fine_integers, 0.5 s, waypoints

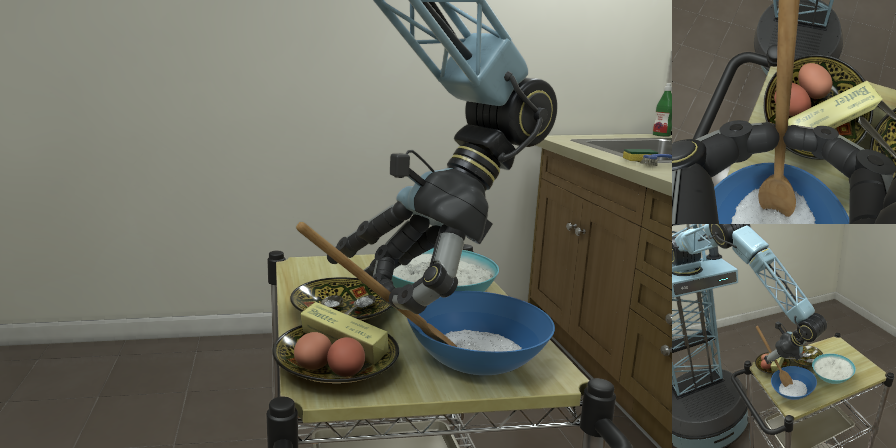R 707 116 98, -59 -19 -79, -21 97 -7, 3, tips 0 -17 157, 30 126 156, 0 10 159, -30 126 155. Camera 517 -546 392, 18 94 -28, 98 -19 0
70728,11599,9839,2327,-24744,1799,300,0,-1660,15708,3034,12566,15609,0,970,15916,-3034,12627,15520

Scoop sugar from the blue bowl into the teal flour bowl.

72903,12057,7347,2355,-27053,1768,0,0,-462,14992,3034,12537,15636,0,-950,14768,-3034,12668,15476
